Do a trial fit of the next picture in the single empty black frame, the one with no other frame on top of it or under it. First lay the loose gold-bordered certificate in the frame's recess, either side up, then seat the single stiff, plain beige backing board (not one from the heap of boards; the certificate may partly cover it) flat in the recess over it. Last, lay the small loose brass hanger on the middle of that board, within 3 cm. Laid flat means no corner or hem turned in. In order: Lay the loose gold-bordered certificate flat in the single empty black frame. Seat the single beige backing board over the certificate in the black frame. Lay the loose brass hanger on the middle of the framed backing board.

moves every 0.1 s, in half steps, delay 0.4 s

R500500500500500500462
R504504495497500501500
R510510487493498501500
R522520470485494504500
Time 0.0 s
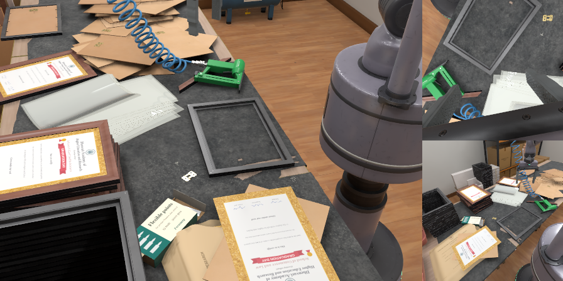C538 R497626532500600500450500413110e572533522

R532532453475492507500
R541540441470490509500
R544544439467490510500
R547544438466490509500
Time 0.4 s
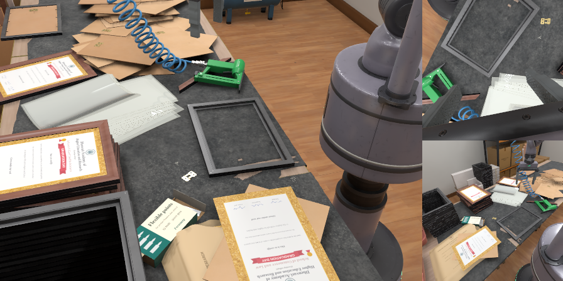C538 R499628529498600494452494412089e574532522

R548542436464490508500
R548542436464490508500
R548542436466490509500
R548542436465488511500
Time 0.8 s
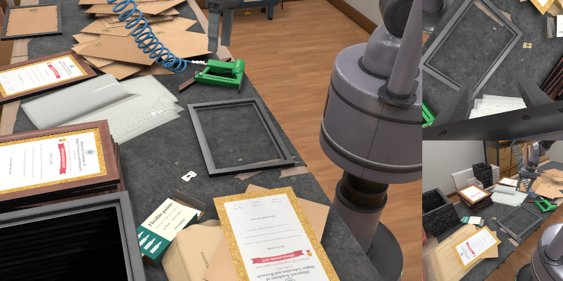C538 R509637516493596471460471413072e579529523

R548540436465488511500
R548540436466490509500
R548540436466490509500
R549540438464490508500
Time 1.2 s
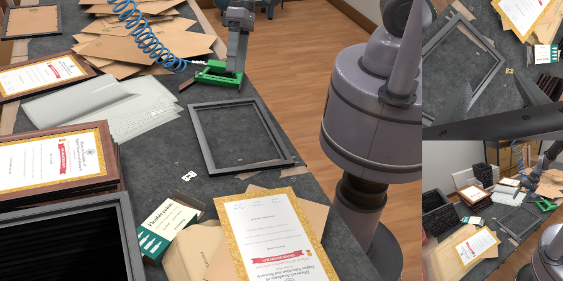C538 R519647502490585448470447421072e578530526

R549540438463490510500
R549540438465488511500
R549538438466488509500
R549538438466490509500
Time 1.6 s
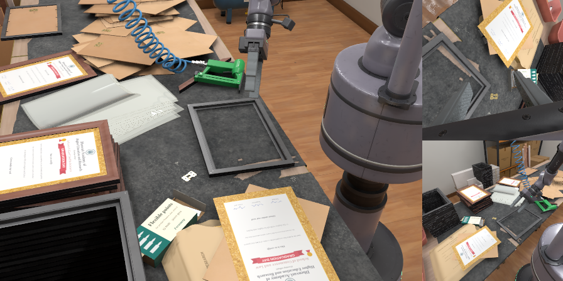C538 R530656488490568427479427435072e569537530

R550540441466490509500
R550540441466490509500
R549540443467490510500
R540546450474492508500
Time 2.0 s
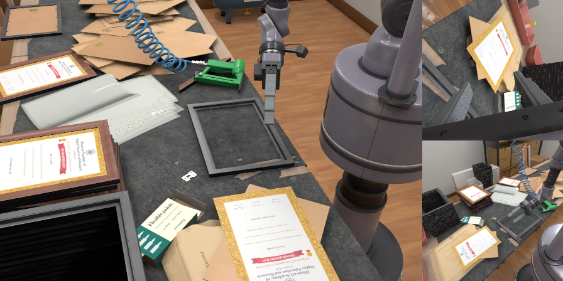C538 R541664475493547412490412454072e553553533

R526554457482494505500
R513560464490498502500
R507562470
R503552479500500500500
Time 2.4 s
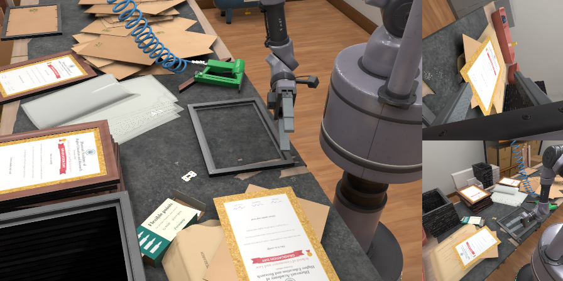C538 R550673463497525403498403475072e540577532

R499536487
R499518493
hold
R500502500
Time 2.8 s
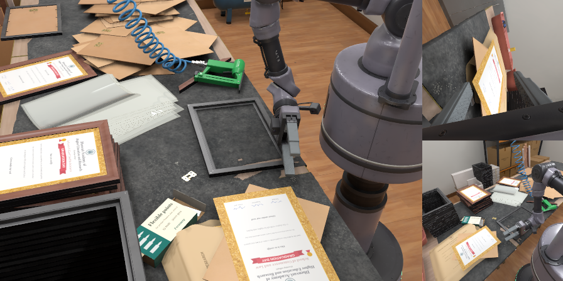C538 R552686457498520402500402480072e535594526

hold
R500500500
R502498496498500499500
R502498490496500500500
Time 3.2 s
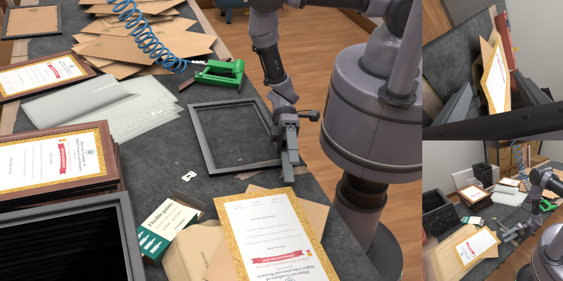C538 R552688456498521402500402479072e535596524

R502500481
R499500471496500500500
R500502465
R501502463
R500502470
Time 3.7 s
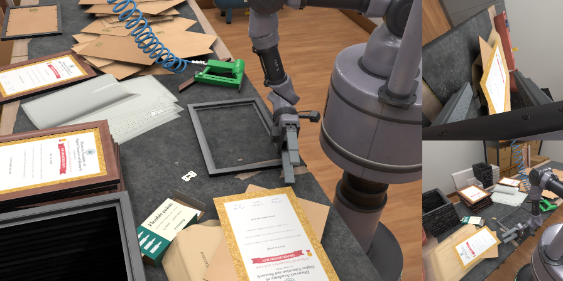C538 R552688454498519402500402481072e534598522

R499502478500502500500
R499502488
hold
hold
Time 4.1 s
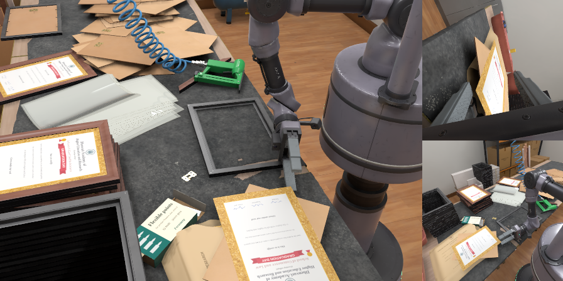C538 R553688447498517402500402483072e534599512

hold
R501498507
R501496518
R500494535
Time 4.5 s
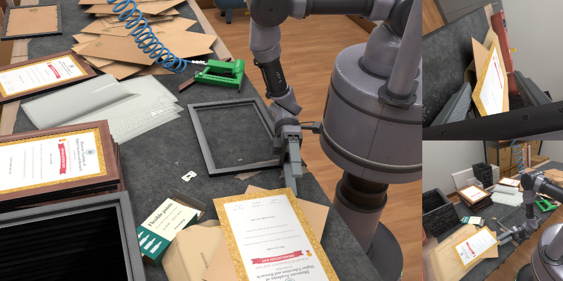C538 R552689444498517402500402483072e534599510

R501492546
R502486545
R500484535
R497494521503498499500
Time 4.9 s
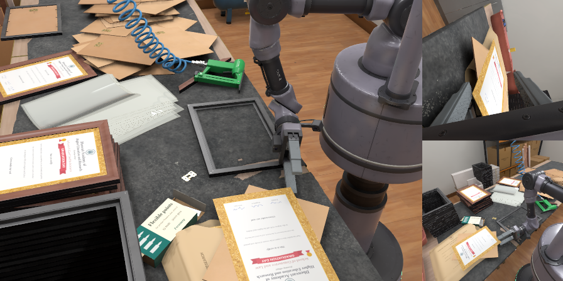C538 R552688449497517402500402483072e534599516

R497506507504498500500
R497512501504498500500
R498514499
R498510499502500501500
